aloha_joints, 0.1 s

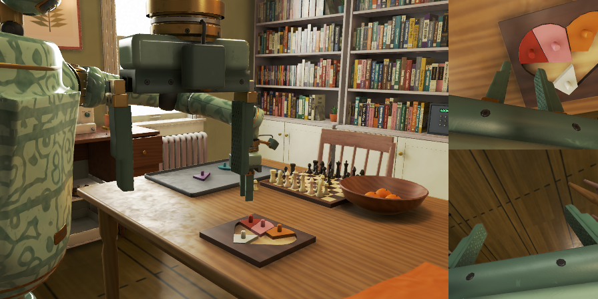R joints 150 66 -122 107 153 -121 139, 444 -367 328, 0 -1 -100, 87 50 -1, 110. L joints 92 48 -92 90 113 -96 -94, 547 280 93, 1 0 -100, 24 -97 1, 34. Torso joints 257. Base. Camera 476 -729 420, 1 98 -20, 100 -1 1
[1.612, 0.837, -1.612, 1.578, 1.972, -1.684, -1.635, 0.31, 2.610, 1.146, -2.122, 1.865, 2.669, -2.116, 2.422, 1.00, 0.257, 0.000, 0.000, 0.000]

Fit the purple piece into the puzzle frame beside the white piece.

[1.616, 1.009, -1.641, 1.753, 1.958, -1.664, -1.512, 0.31, 2.611, 1.147, -2.122, 1.866, 2.668, -2.117, 2.423, 1.00, 0.257, 0.000, 0.000, 0.000]
